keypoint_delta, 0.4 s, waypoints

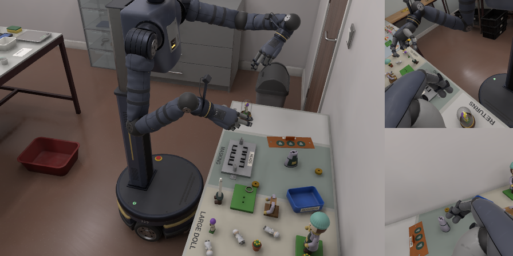R 179 753 1042, 58 59 57, 73 -6 -68, 74, tips 15 2 124, 24 91 125, 6 91 125, -10 40 67, -21 39 60. L 300 710 1390, -26 95 18, 61 2 79, 62, tips 15 -8 124, 24 -85 126, 6 -85 125, -10 -40 67, -21 -39 59. Base. Camera 986, 0 61 79, 100 0 0

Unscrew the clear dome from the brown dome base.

R537525584455506507479506538t500500500i500500500m500500500r500500500l500500500 L462505488569507467513508524t500500500i500500500m500500500r500500500l499500500 B500500500
